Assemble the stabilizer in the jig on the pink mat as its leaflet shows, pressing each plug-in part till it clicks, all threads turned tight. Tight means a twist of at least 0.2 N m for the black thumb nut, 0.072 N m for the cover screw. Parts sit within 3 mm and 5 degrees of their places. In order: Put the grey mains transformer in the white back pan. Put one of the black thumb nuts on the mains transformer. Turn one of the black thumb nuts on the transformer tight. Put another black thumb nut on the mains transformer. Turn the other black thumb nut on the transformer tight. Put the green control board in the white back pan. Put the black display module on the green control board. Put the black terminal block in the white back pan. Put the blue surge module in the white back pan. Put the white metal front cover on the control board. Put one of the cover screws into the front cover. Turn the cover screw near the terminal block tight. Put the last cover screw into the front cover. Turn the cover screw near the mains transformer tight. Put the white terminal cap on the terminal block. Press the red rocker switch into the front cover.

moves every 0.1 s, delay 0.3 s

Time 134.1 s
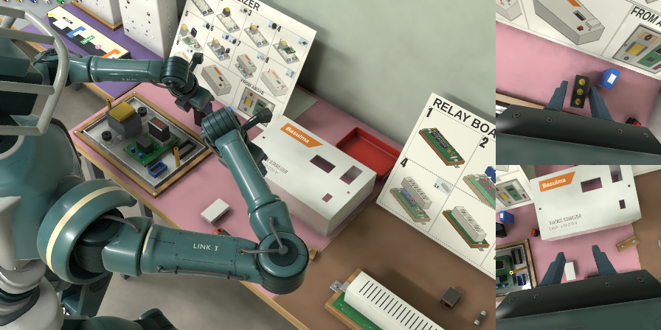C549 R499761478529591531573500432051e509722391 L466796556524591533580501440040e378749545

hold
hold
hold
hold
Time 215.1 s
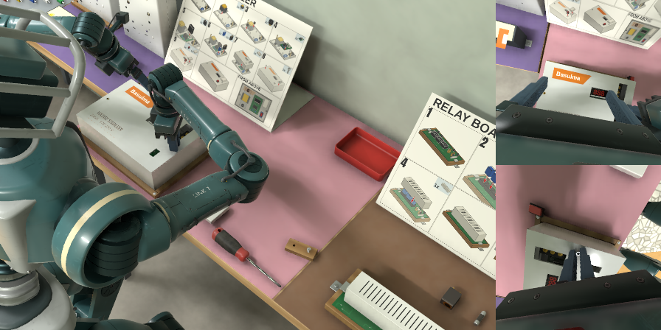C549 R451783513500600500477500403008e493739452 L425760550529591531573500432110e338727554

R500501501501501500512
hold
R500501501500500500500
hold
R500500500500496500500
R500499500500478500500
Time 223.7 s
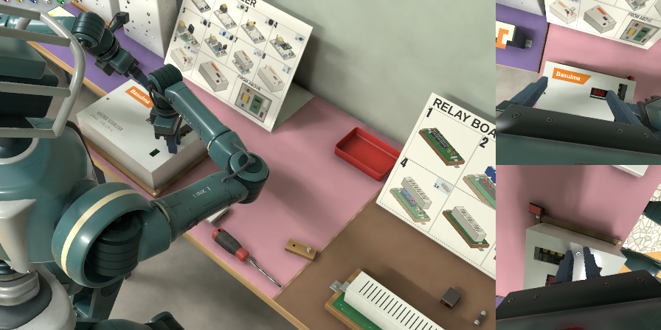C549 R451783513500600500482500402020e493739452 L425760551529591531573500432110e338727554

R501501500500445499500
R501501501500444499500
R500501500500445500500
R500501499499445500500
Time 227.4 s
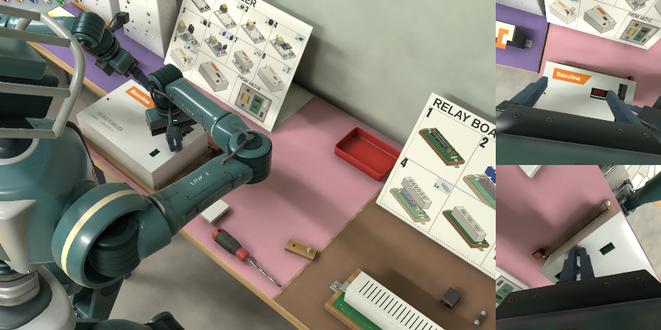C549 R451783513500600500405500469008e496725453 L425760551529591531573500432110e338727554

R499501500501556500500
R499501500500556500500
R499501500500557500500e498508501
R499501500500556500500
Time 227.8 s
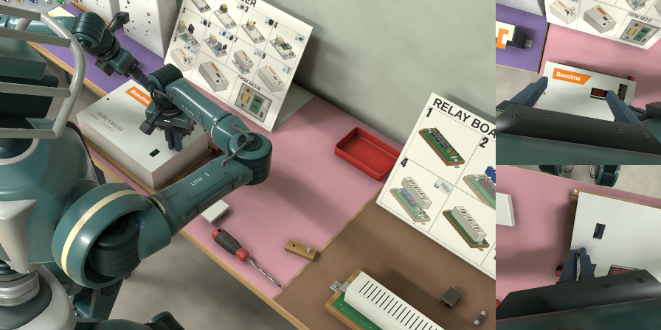C549 R451783513500600500410500544008e496726452 L425760550529591531573500432110e338727554

R499501500501557500500
R499501500501557500500
R499501500501556501500
R499501500501555501500
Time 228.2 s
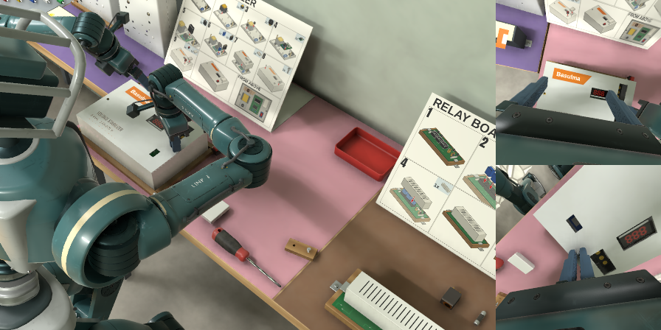C549 R451783513500600500470500595008e496728452 L425760550529591531573500432110e338727554

R499501500500555500500
R499501500500555500500
R499501500500557500500
R499501500501557500500
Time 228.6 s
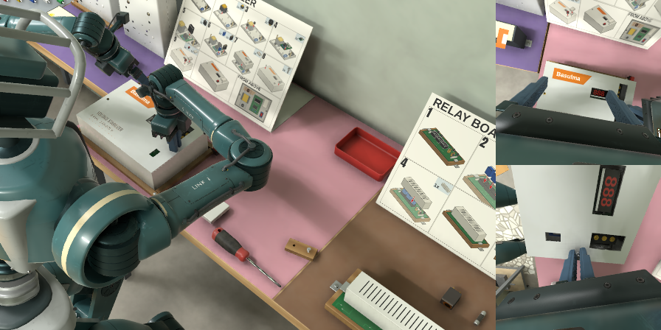C549 R451783513500600500550500587008e496730452 L425760550529591531573500432110e338727554

R499501500501556500500
R499501500500556500500
R499501500500555500500
R499501500501555500500
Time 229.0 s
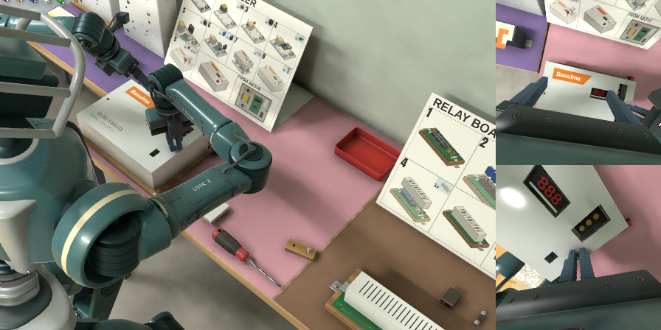C549 R451783513500600500597500523008e495732452 L425760550529591531573500432110e338727554

R499501500501555500500
R499501500500555500500
R499501500500556500500
R499501501500556501500
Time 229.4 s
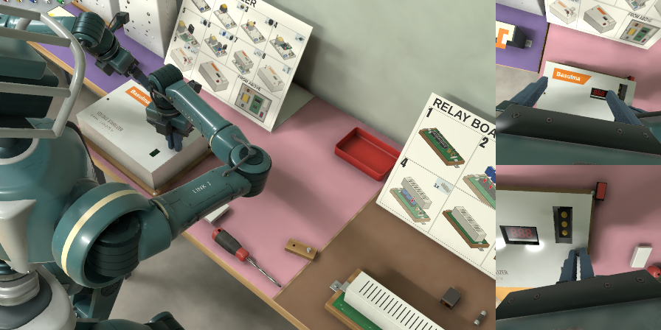C549 R451783513500600500583500444008e495734452 L425760551529591531573500432110e338727554

R499501501501555501500
R499501501501543500500
R499501500500521500500
R499501500500506500500
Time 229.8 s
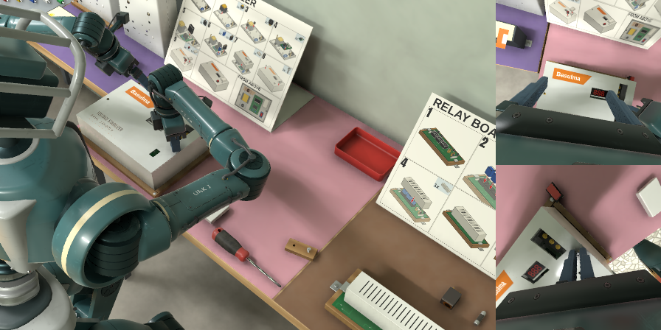C549 R451783513500600500516500401008e494737452 L425760550529591531573500432110e338727554

hold
hold
hold
R499501501500500501512
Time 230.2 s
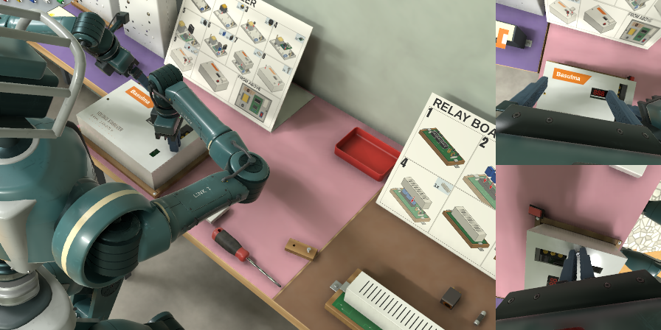C549 R451783513500600500477500403008e494739452 L425760550529591531573500432110e338727554

hold
hold
hold
R500500499500496500500
R500500499500477500500
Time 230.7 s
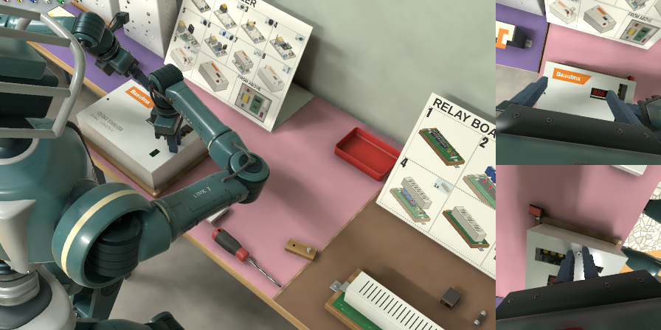C549 R451783513500600500477500403019e494739452 L425760551529591531573500432110e338727554

R500501500500457499500
R500501500500447499500
R500501500500445500500
R501501500500445500500
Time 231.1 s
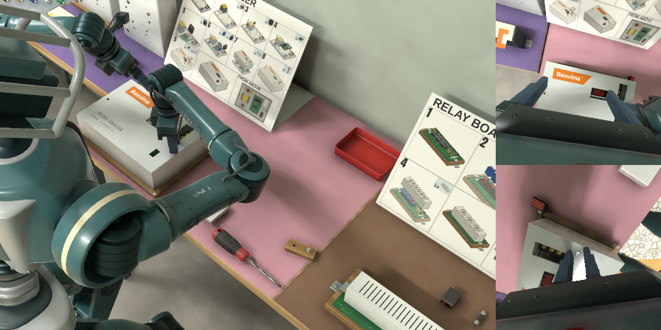C549 R451783513500600500499500400020e494739452 L425760550529591531573500432110e338727554

R500501500499444500500
R500501500499445500500
R501501500500444500500
R501501499500444500500
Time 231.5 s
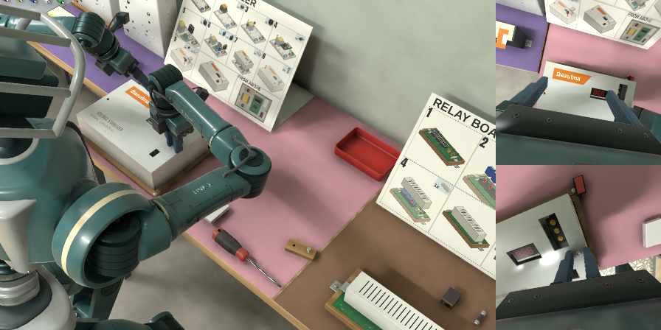C549 R451783513500600500572500430020e495735452 L425760550529591531573500432110e338727554

R500501499499444500500
R500501499499445500500
R500501499500444500500
R500501499500445500500
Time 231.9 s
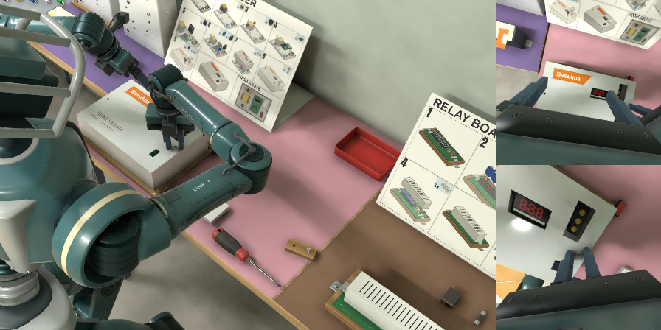C549 R451783513500600500600500505020e495732452 L425760551529591531573500432110e338727554

R501501500500445499500
R501501500500445499500
R501501500500445500500
R501501500499444500500
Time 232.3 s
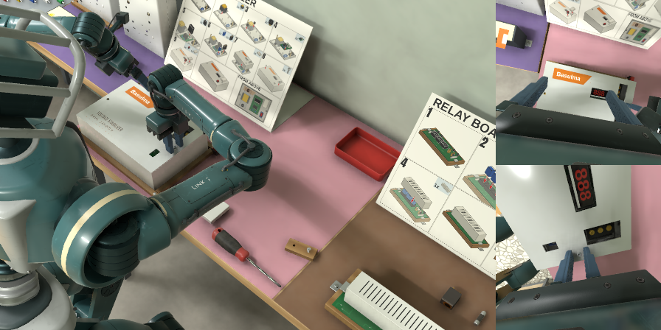C549 R451783513500600500564500577020e496730452 L425760550529591531573500432110e338727554

R501501500499444499500
R501501500500445500500
R499501499500444500500
R499501499500444500500
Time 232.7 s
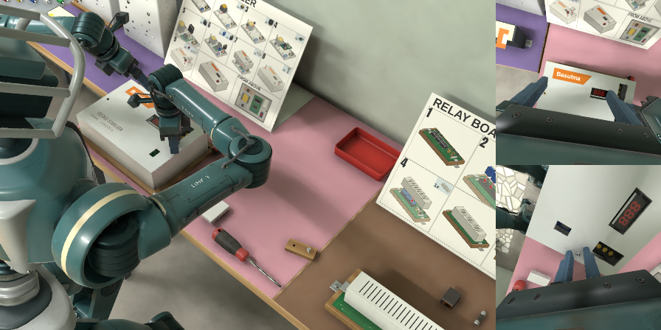C549 R451783513500600500489500599020e496728452 L425760550529591531573500432110e338727554

R499501500499444500500
R500501500499444500500
R500501500500445500500
R500501499500445500500
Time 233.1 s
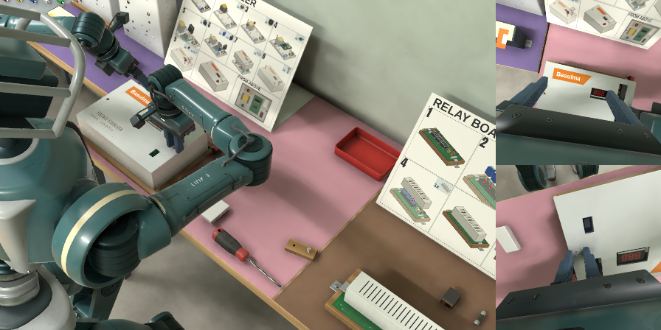C549 R451783513500600501426500567020e496726452 L425760550529591531573500432110e338727554

R500501499499449500500
R501501500500467499500
R500501501
R500501501500498500480
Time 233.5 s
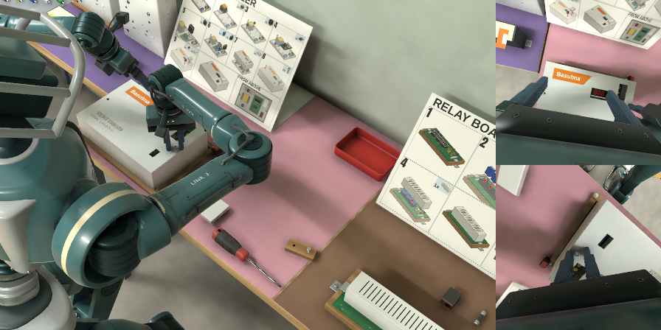C549 R451783513499600500402500483020e496725452 L425760550529591531573500432110e338727554

R500501500
hold
hold
hold
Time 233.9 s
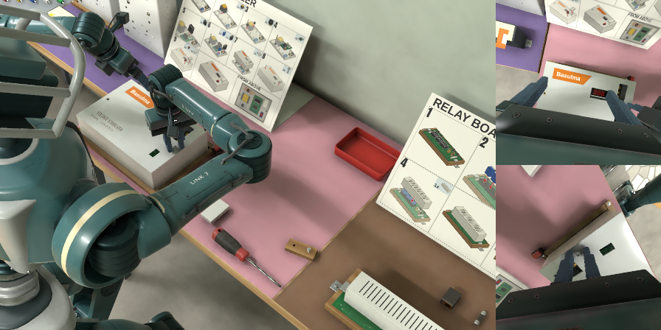C549 R451783513500600500407500463015e496724453 L425760550529591531573500432110e338727554

hold
R500501500500513500500
R500501500500534500500
R500501500500550500500e500507499
R499501500500556500500
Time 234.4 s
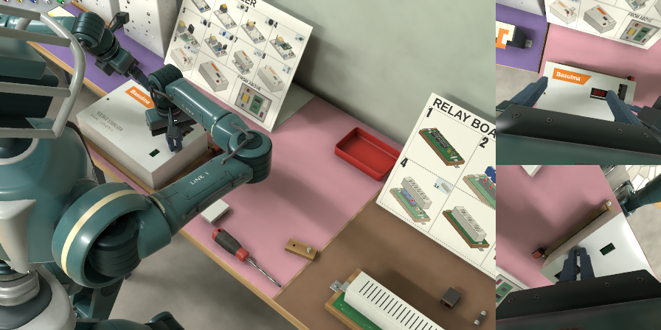C549 R451783513500600500407500463008e496724453 L425760551529591531573500432110e338727554

R499501500500557500500
R499501500500557500500
R499501500501557500500
R499501500501556500500
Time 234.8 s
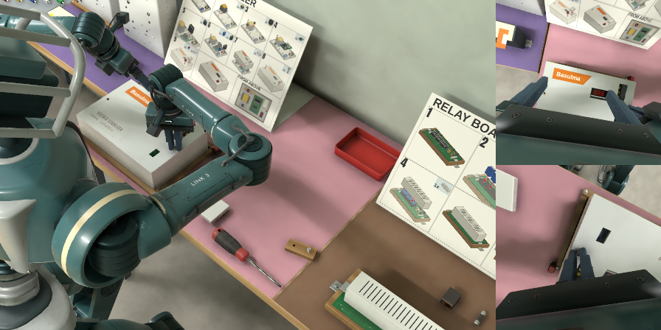C549 R451783513500600500403500524008e496726452 L425760550529591531573500432110e338727554

R499501500500556500500
R499501500500557500500
R499501500500556500500
R499501500501557500500
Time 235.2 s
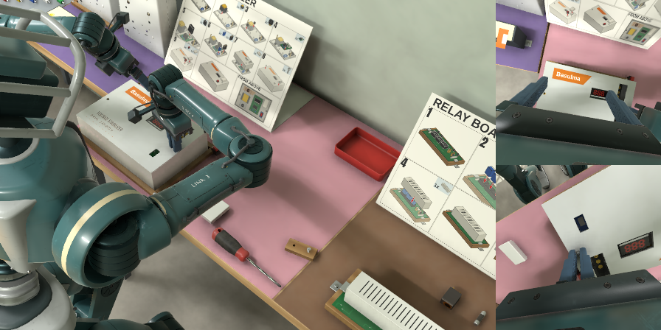C549 R451783513500600500451500587008e496728452 L425760550529591531573500432110e338727554

R499501500501556500500
R499501500501556501500
R499501500501556501500
R499501500500556500500
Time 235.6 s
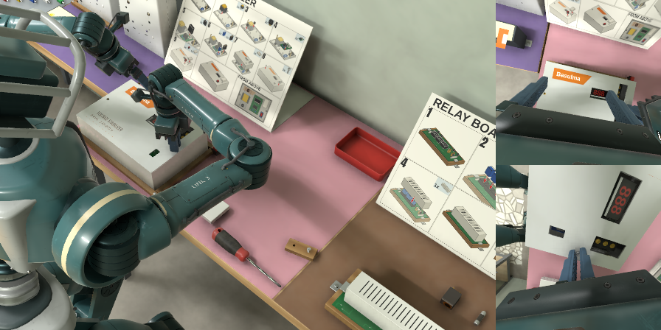C549 R451783513501600500531500595008e496729452 L425760550529591531573500432110e338727554

R499501500500556500500
R499501500500557500500
R499501500501556500500
R499501500501556500500
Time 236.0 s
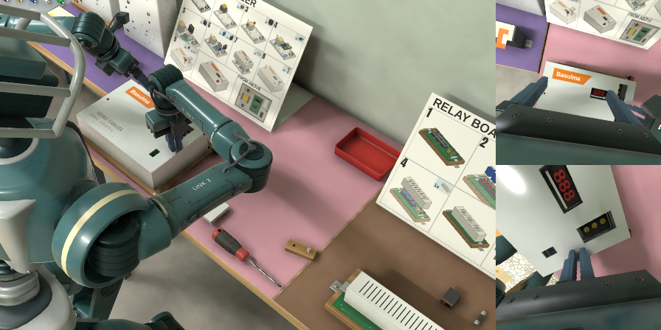C549 R451783513500600500590500543008e495731452 L425760550529591531573500432110e338727554

R499501501500556500500
R499501501500557501500
R499501501501556500500
R499501501501557500500
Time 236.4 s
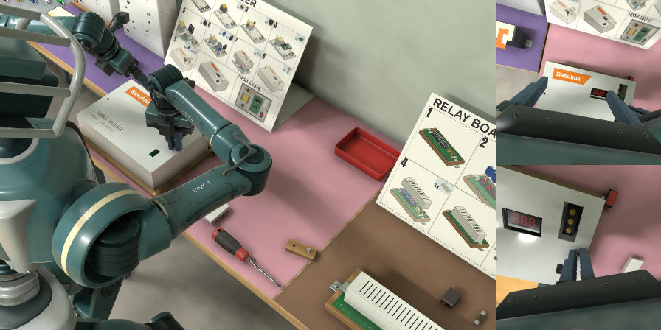C549 R451783513500600500593500463008e495733452 L425760550529591531573500432110e338727554

R499501501501557500500
R499501501500557501500
R499501501500544501500
R499501501501522500500
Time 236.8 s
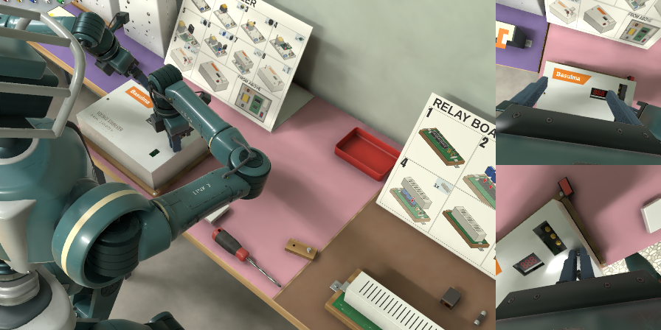C549 R451783513501600500537500407008e494736452 L425760550529591531573500432110e338727554

hold
hold
hold
hold
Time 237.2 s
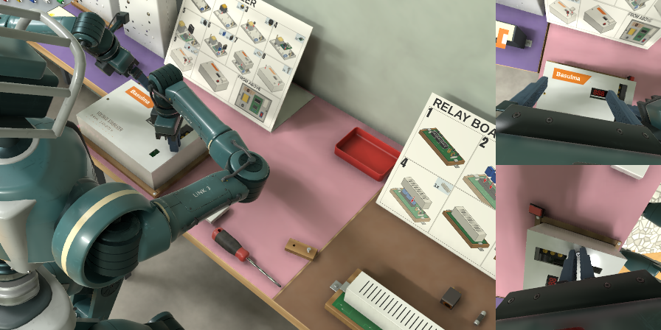C549 R451783513500600500478500402008e494739452 L425760550529591531573500432110e338727554

R499501501500501501512
hold
hold
R500501499500500500500
R500501499500496500500
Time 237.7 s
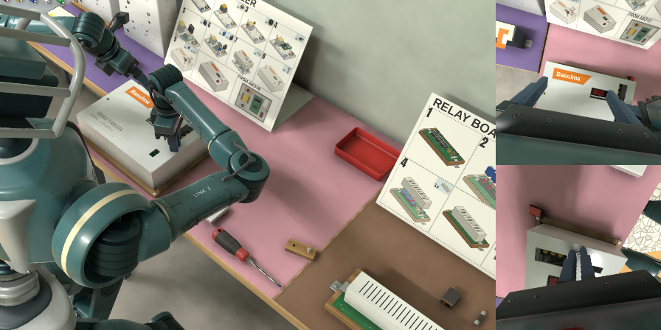C549 R451783513500600500477500403009e494739452 L425760550529591531573500432110e338727554

R500501499500478500500
R500501499500457500500
R501501499500447499500
R501501500500445499500
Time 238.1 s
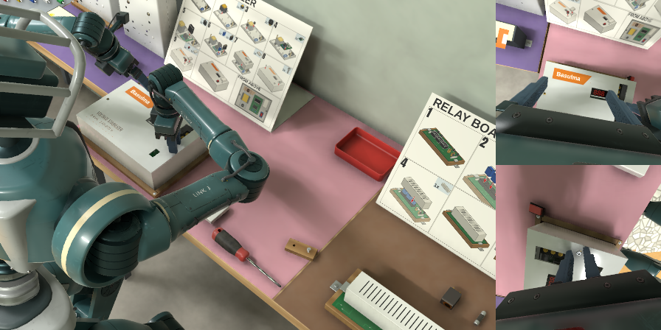C549 R451783513500600500483500402020e494739452 L425760551529591531573500432110e338727554

R502501500499444499500
R502501501500445500500
R500501500500445500500
R500501499500445500500
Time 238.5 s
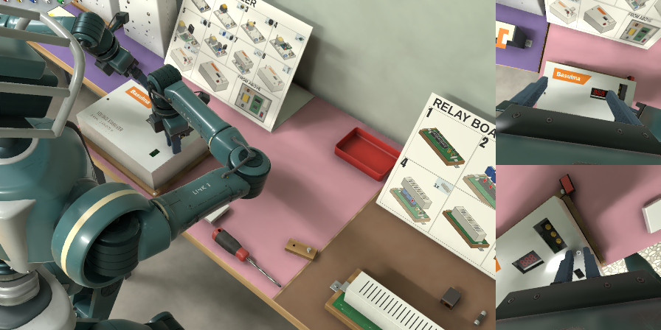C549 R451783513500600500557500418020e494736452 L425760550529591531573500432110e338727554

R500501500500445500500
R500501499499444500500
R500501499499445499500
R501501499500445500500
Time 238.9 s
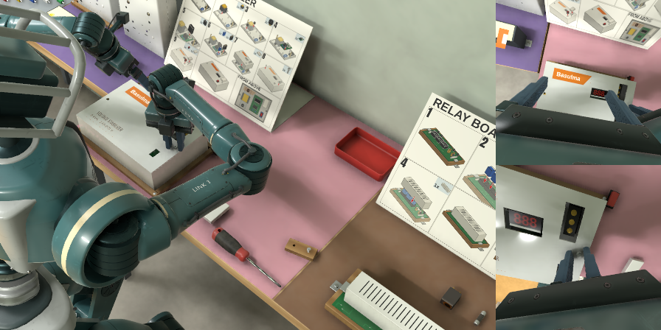C549 R451783513500600500599500485020e495733452 L425760551529591531573500432110e338727554

R500501499500445500500
R500501499500444500500
R501501500500444499500
R502501500500445499500
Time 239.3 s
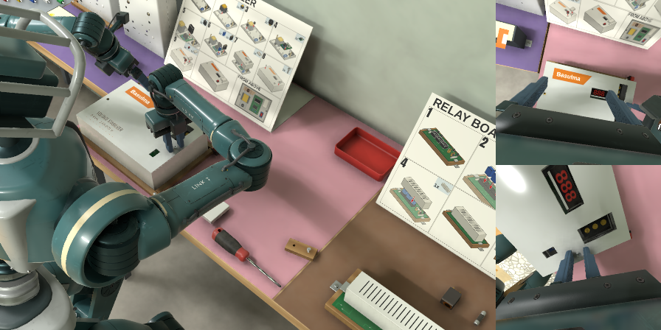C549 R451783513500600500585500553020e496730452 L425760551529591531573500432110e338727554

R501501500500445500500
R501501500499444500500
R502501501500445499500
R500501501500444499500
